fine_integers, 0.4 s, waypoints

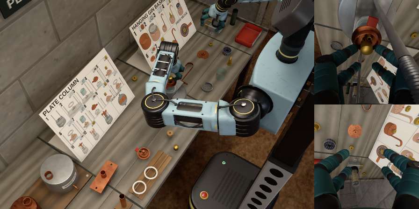R 469 -351 244, 32 -9 -94, 90 34 27, 58, tips 19 -37 131, 19 37 131, -19 37 131, -19 -37 131. L 473 -10 201, 8 -28 -96, 97 26 0, 28, tips 19 22 131, 19 -22 131, -19 -18 130, -19 18 130. Base. Camera -19 843 1358, 32 -48 -82, -83 -56 0
46870,-35150,24369,16338,22987,1563,5759,1859,-3718,13078,1857,3661,13094,-1857,3676,13081,-1857,-3658,13095,47261,-1012,20073,17600,22981,-2574,2769,1853,2167,13107,1857,-2222,13117,-1857,-1827,13008,-1857,1813,13017,0,0,0

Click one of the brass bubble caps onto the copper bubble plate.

46870,-35148,24370,16335,22984,1558,5812,1859,-3740,13079,1857,3721,13089,-1857,3714,13082,-1857,-3719,13090,47180,-956,21915,17600,22982,-2575,2690,1888,2157,13100,1857,-2169,13107,-1857,-2079,13076,-1857,2048,13071,11,2,3
